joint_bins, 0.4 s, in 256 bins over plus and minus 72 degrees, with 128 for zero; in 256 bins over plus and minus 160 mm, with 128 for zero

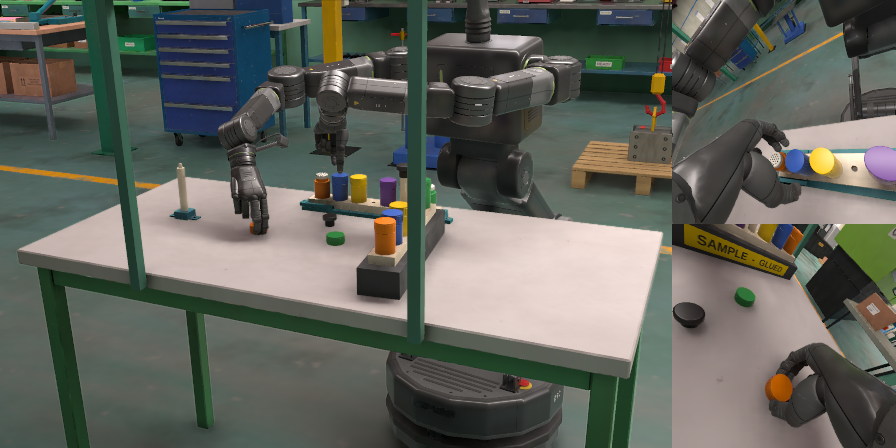R joints 92 40 -97 59 117 -50 -43, 648 -245 17, 0 0 -100, 62 79 0, 32, tips 15 21 124, 24 69 126, 6 68 125, -10 43 56, -22 42 51. L joints 95 -10 -83 55 121 -86 -75, 426 -171 121, 0 0 -100, 76 65 0, 55, tips 14 -11 124, 24 -82 125, 6 -82 125, -10 -40 64, -22 -40 58. Torso joints 220. Base. Camera 1934 920 632, -76 -56 -34, -58 81 -3

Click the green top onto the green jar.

129 129 128 130 127 127 129 45 128 128 128 128 128 128 128 128 128 128 128 128 128 128 128 129 138 126 130 128 138 141 148 128 128 128 128 128 128 128 128 128 128 128 130 128 128 128 128 128 128 128
